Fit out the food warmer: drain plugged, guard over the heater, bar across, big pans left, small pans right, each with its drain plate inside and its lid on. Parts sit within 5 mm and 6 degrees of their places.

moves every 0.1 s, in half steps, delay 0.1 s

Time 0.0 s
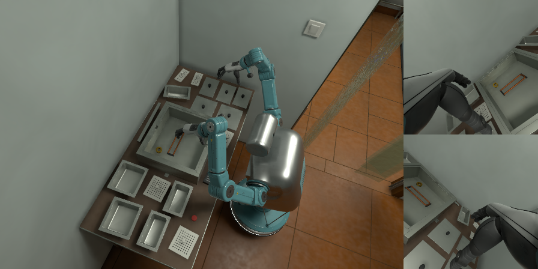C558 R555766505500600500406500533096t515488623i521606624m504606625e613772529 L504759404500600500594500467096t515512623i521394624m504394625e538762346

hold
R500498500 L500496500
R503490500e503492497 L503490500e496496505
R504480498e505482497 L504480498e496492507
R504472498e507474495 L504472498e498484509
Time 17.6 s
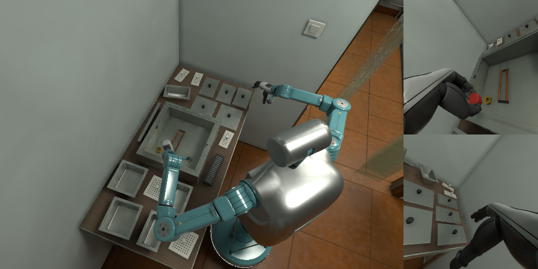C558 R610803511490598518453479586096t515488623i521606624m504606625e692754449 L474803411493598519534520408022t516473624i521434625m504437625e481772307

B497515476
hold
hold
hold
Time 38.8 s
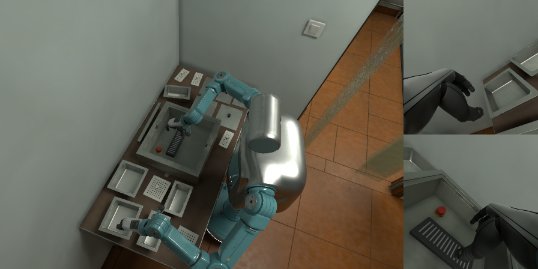C558 R480820452500600499406500535046t515504624i515589625m506543573e547768504 L440803314480598502597521489041t515481624i521425626m504425625e533781272

R425474565498498496500
R421488569500498497500
R421496569500498497500
R421496569500500497500e472484486
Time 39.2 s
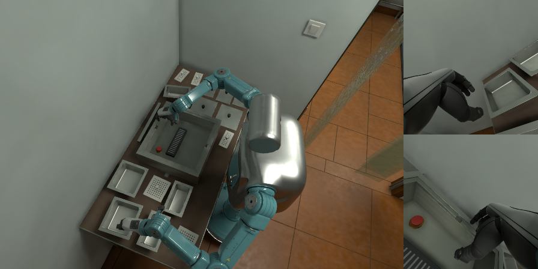C558 R465815466503600498406504534047t515504624i515589625m506543574e545763504 L440803314480598502597521489041t515481624i521425626m504425625e533781272

R421496569500500497500
R421500569500498497500
R428516564
R436536555501498498500
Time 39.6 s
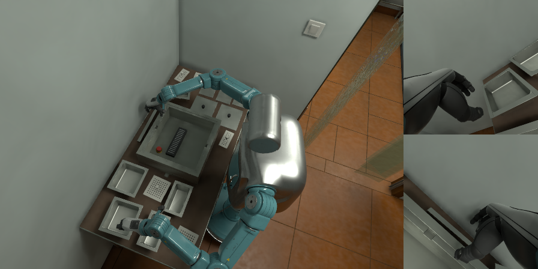C558 R448815480507600497406507533047t515504624i515589625m506543574e538760500 L440803314480598502597521489041t515481624i521425626m504425625e533781272

R455556540
R475568523
R491564511
R497550503
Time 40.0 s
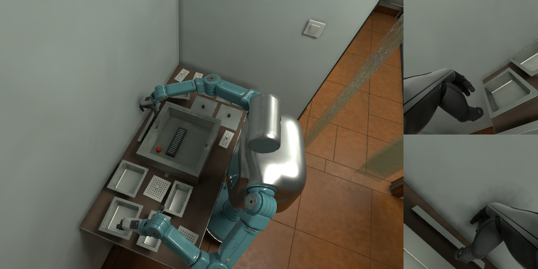C558 R440827488507600498406508532046t515504624i515588625m506543574e531764492 L440803314480598502597521489041t515481624i521425626m504425625e532781272

R499528502
hold
Ri500503500
hold
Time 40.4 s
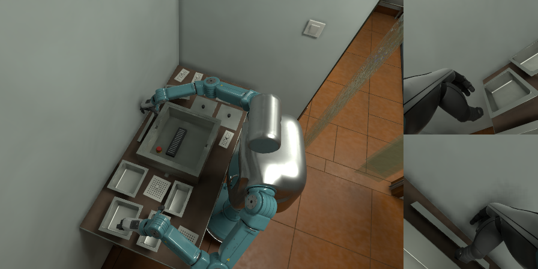C558 R440831488506600498406507532046t515504624i515588626m506543574e531767490 L440803314479598502597521489041t515481624i521425626m504425625e533781272

hold
Ri500503499
hold
R497514500t500505500i500498500
R497532500498502499500t500511500i500492500
R497552500t500511500i500490500
R498560499t500504500i500495500
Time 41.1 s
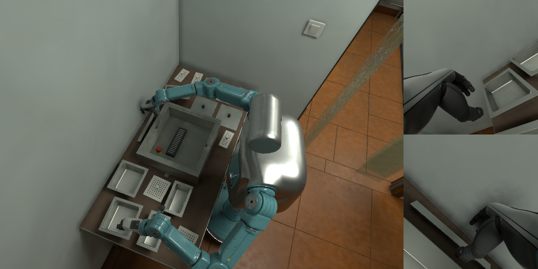C558 R440834488506600498406506532040t515509625i515584626m506543574e530768489 L440803314479598502597521489041t515481624i521425626m504425625e533781272

R501558498t501518497i502482497m500500498
R503556500t502532492i503469491m500500497
R500548500t500498500i500502500m500500501
R498538499t499489502i498513503m500500502
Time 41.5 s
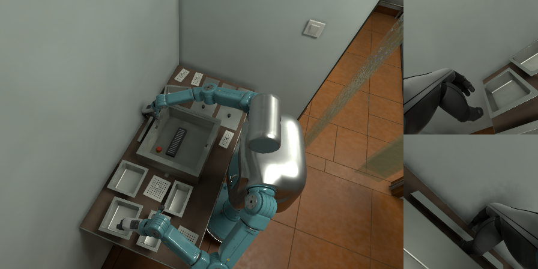C558 R440846488507600497406507533008t516529622i517562623m506544572e528773483 L440803314480598502597521489041t515481624i521425626m504425625e532781272

R500524500t499482503i498519504
R502516501i499510501
Ri500505500
Ri500505500
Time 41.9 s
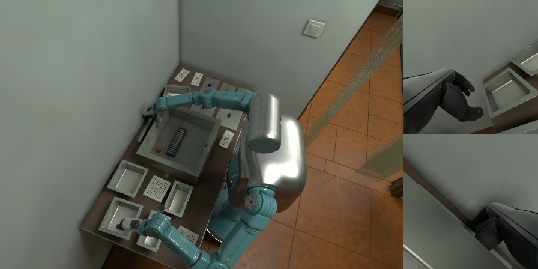C558 R440851488506600497406507533026t515518624i515573625m506543574e527775479 L440803314479598502597521489041t515481624i521425626m504425625e533781272

Ri500505501
Rt500504501i500501501
Rt500505501i500498501
Rt500505500i500496500
Rt500506500i500496500
